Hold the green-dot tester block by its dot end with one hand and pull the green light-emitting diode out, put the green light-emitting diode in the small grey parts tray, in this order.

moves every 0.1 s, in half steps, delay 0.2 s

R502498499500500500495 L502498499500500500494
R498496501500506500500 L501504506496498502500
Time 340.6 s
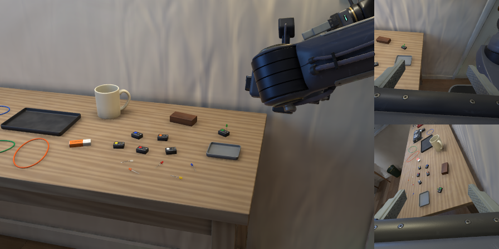C527 R586582540411545509529540587110e694515498 L549577431530545584594499467110e601520364

R493490504501514502486 L501512518492494502483
R483484507503524501500 L499522532486490503500
R474480510504532498483 L497530545480486504485
R463482511503536496500e490504533 L493536554478480505500
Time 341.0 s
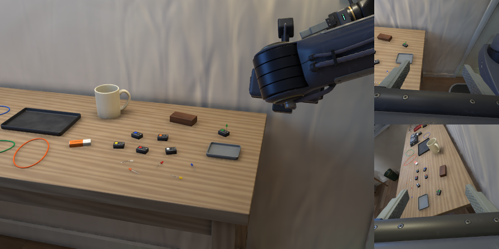C527 R584581540412545515535540585096e695515498 L549579433528548583595498470093e601520364

R453486510501536493484e470500546 L491542562479478507480
R440496507500534488500 L488550570479474507500
R429510507498530483482 L487556576481470506476
R420526503495522482500 L486558578485468506500
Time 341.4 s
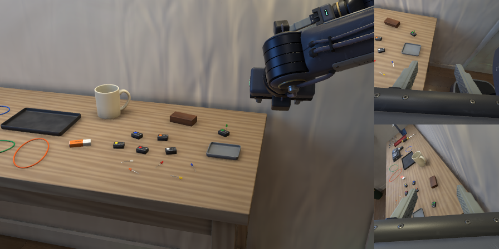C527 R575578543421548537557537574067e692516504 L547588446514562577599498483059e602518368

R419544498491512480485 L485554577489470506479
R419560494489504476500 L488552575494470506500
R427568492487498475500 L490548569497472504500
R432576489486494474500 L492544568501474502500
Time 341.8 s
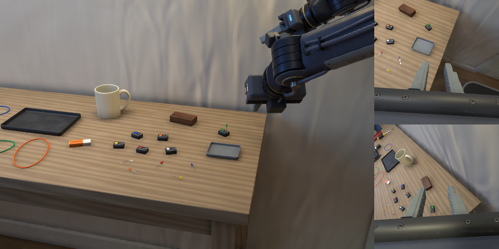C527 R558586543434561544571531563039e669513511 L543600462495570572600501505025e599518377

R439580488486492474500 L491542567501476502500
R443584483485488472500 L492540566503476501500
R449586482485486472500 L493538567503478501500
R458582482485486472500 L494536565504480500500
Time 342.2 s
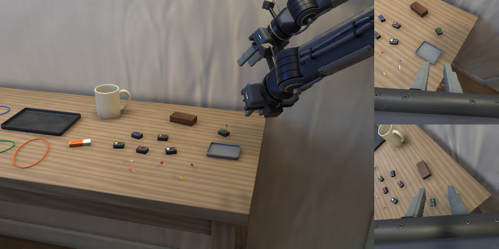C527 R543603541447577534574523564039e646517515 L541610477481570569597502524025e594521388

R463576482486486471500 L496534564504480500500
R469572481485486469500 L498532563502480499500
R473568480485488469500 L499532564502482499500
R477562483484490470500 L498532567502482499500
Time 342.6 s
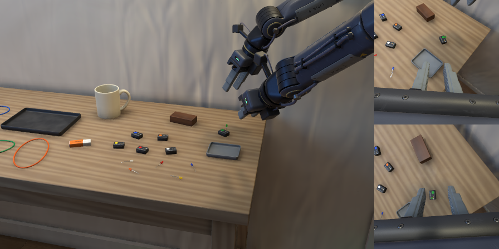C527 R534620537463591520571514569039e627529523 L540618491472568568592501538025e589526400

R480556484484490470500 L495536566502482499500
R485548485484492470500 L495536566502482499500
R488542486485496469500 L494540565500482500500
R492534489484498470500e439588501 L492544566497482499500
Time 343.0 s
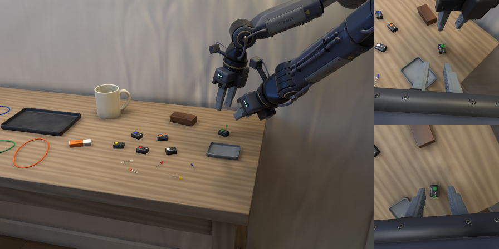C527 R529634534484598506568507573039e613543527 L539626506464568564587499550025e589532416

R494526489481500469500e444596498 L492548564497482499500
R498518496485504476500e456584494 L492536552498486501500
R499508494489504483500e467564490 L493526533498490501500
R503500496493502492500 L497512515
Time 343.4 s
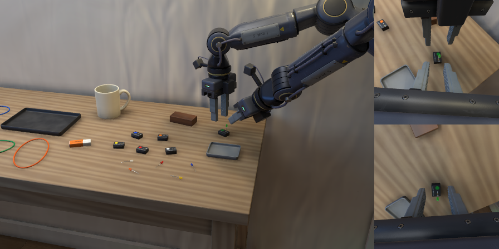C527 R527641532506600493568501573039e601561527 L537636520456569557580500561025e600541439

hold
hold
hold
hold
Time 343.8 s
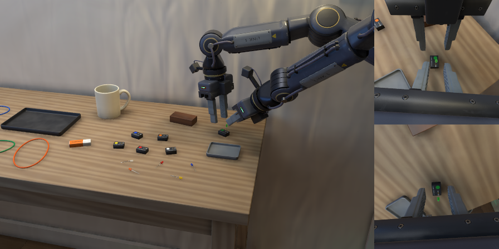C527 R527641532511599489569501572039e597569526 L536638523455570556578500563025e607547449

hold
R503496496 L503498496
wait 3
R503514496502502499500
R502530495
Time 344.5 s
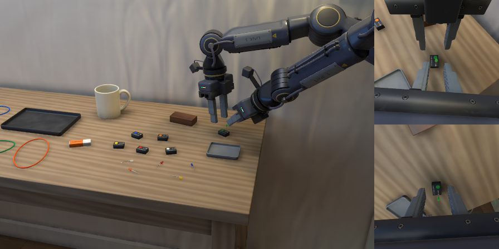C527 R527641532511599489569501572039e597569526 L536638523455570556578500563025e607547449

R504538495499502498500
R504534495500502500461
R503526496
R504516495 L503496496
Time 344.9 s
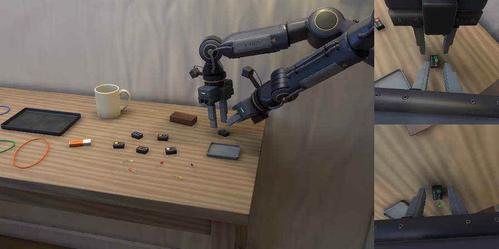C527 R527647531512599489570500572039e596571527 L536638523455570556578500563025e607547449

R504508498
hold
hold
R503498496
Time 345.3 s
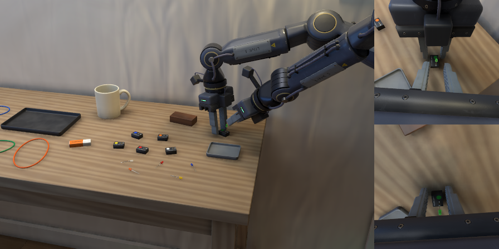C527 R528651531511599489570500571023e596572527 L536638523455570556578500563025e607547448

hold
hold
hold
L494512506500500500494
L487524514
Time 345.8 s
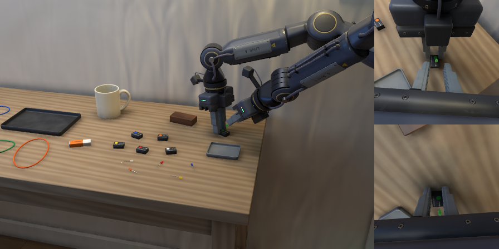C527 R528651531511599489570500571019e597572527 L536638523455570556578500563025e607547448

L486530517
L487522514503500501494
L490516510
L492510507
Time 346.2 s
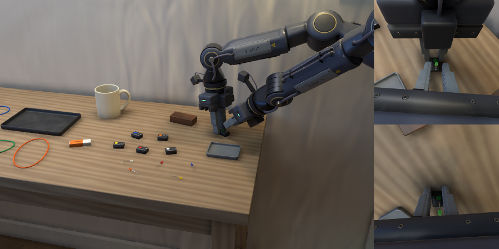C527 R528651531511599489570500571019e597573527 L534643526455570556578500563013e606552452

L499506503500502500500
hold
L501496497
L502496499500500500496
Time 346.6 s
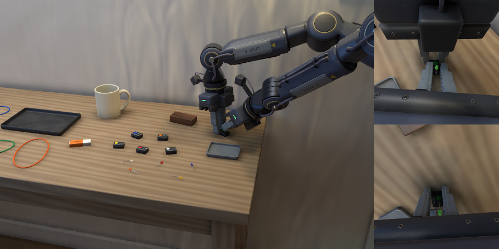C527 R528651531511599489570500571019e597572527 L532646528455569556578500562012e604556453

hold
L501498497500500500496
L501498497500500500497
L501498497500500500497
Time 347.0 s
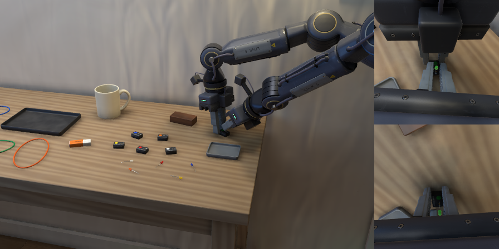C527 R528651531511599489570500571019e597572527 L532645528455569556578500562007e604556453

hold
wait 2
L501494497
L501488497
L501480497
